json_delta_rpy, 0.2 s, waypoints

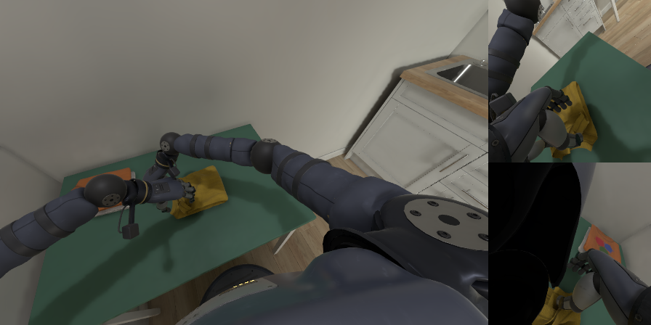R 526 133 41, -11 0 -99, -2 100 0, 60, tips 15 9 124, 21 84 125, 4 84 125, -13 84 122, -27 87 109. L 420 73 101, 11 2 -99, -10 99 1, 60, tips 15 -9 124, 21 -84 125, 4 -84 125, -13 -84 122, -27 -87 109. Base. Head -23 52. Camera 119 -29 630, 56 -24 -79, -40 -92 0

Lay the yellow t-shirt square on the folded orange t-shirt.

{"right": {"position": {"x": 0.6, "y": 1.5, "z": 0.4}, "rotation": {"roll": 0.1, "pitch": 0.0, "yaw": 0.0}, "thumb": {"thumb_x": 0.1, "thumb_y": -0.5, "thumb_z": 0.2}, "index": {"index_x": 0.0, "index_y": 0.3, "index_z": -0.2}, "middle": {"middle_x": 0.0, "middle_y": 0.1, "middle_z": 0.1}, "ring": {"ring_x": 0.0, "ring_y": 0.2, "ring_z": 0.0}, "little": {"little_x": -0.4, "little_y": -0.2, "little_z": -0.2}}, "left": {"position": {"x": -1.0, "y": -0.7, "z": 1.4}, "thumb": {"thumb_x": -0.1, "thumb_y": 0.0, "thumb_z": 0.0}, "index": {"index_x": -0.3, "index_y": -0.6, "index_z": -0.3}, "middle": {"middle_x": 0.0, "middle_y": -0.1, "middle_z": 0.0}, "ring": {"ring_x": 0.0, "ring_y": -0.2, "ring_z": 0.0}, "little": {"little_x": -0.1, "little_y": 0.0, "little_z": 0.0}}}
